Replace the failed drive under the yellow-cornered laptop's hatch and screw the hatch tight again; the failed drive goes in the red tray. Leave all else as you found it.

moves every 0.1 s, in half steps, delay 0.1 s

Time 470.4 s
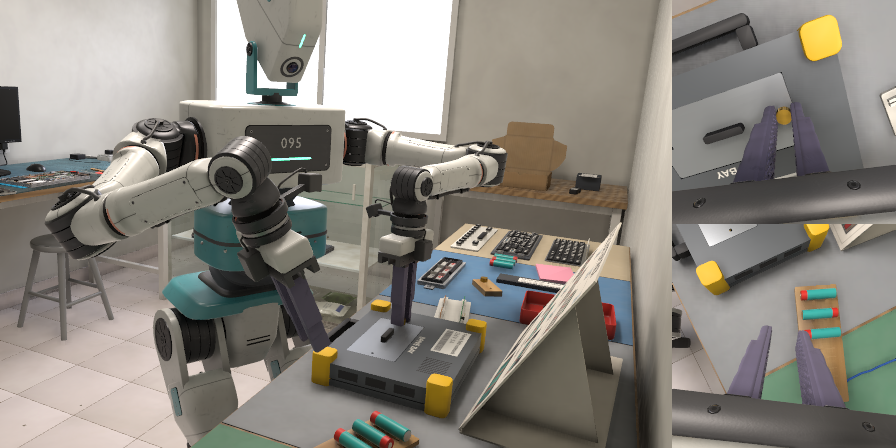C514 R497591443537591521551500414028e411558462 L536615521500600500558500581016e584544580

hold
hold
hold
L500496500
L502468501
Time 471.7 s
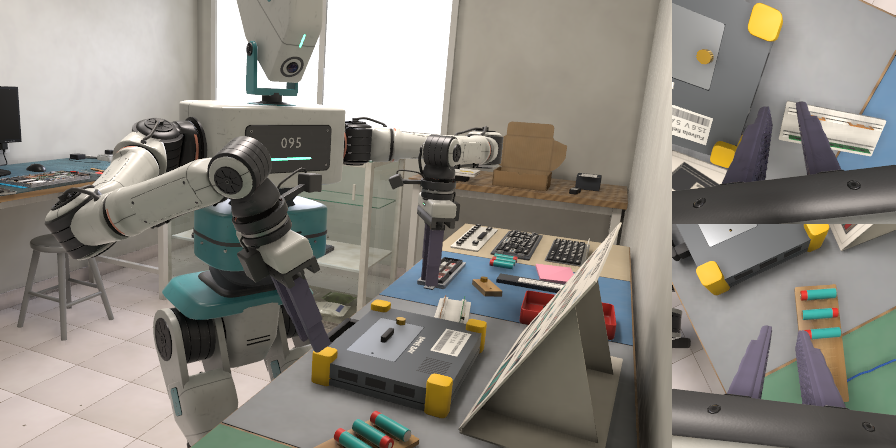C514 R497591443537591522551500414028e411558462 L554602548500600499484501599028e590538615

L573500609503408499500
L573500606503410499500
L573502606503410499500
L573504609501410498500
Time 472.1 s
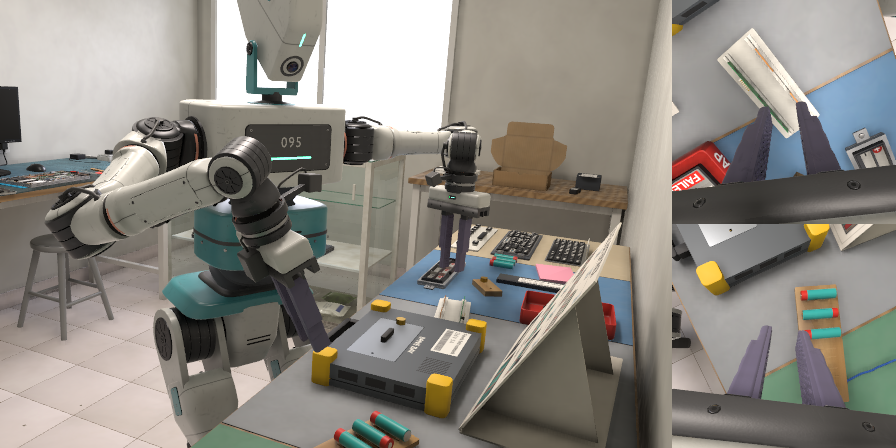C514 R497591443537591522551500414028e411558462 L571601572500600499424500565028e580538647

L574504607501410498500e427502592
L574504607503410499500e430506573
L573506606502410501500e437504558
L569506602501414498500e446500545
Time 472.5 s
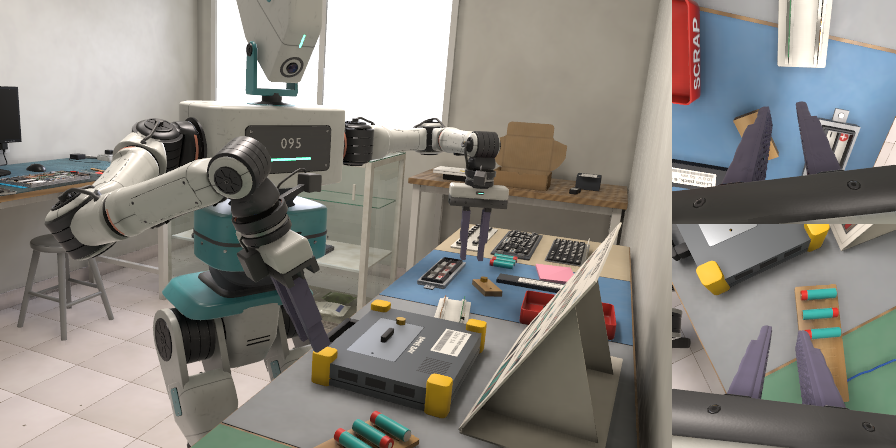C514 R497591443537591521551500414028e411559462 L587602595500600499400500500028e564538667

L559510589501426498500e460500530
L537524556501454498500e478500515
L517534523503480499500e493500508
L506522506
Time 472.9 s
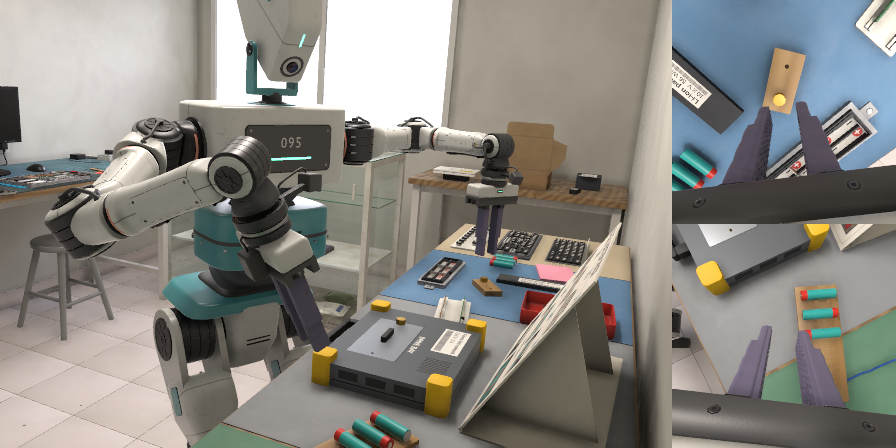C514 R497591443537591521551500414028e411558462 L599605614500600499414499449028e554539675

hold
L499500497
L499500497
hold
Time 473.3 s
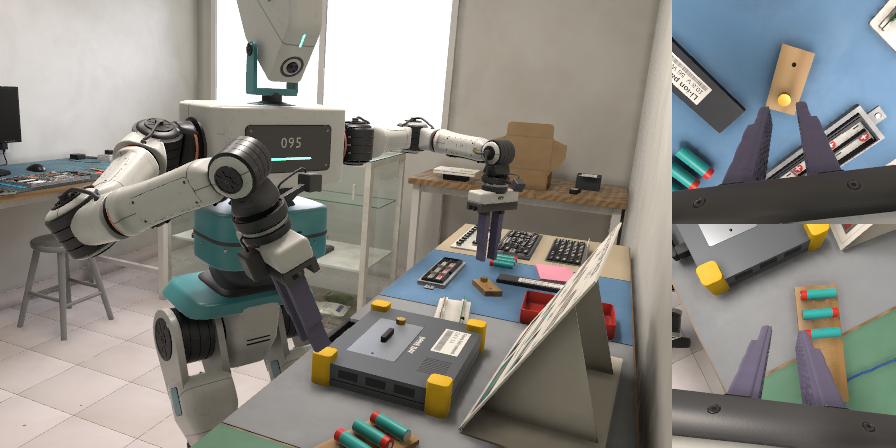C514 R497591443537591521551500414028e411558462 L600608615500600500415500447028e554538674

hold
L500520500
L500540500
L500548500
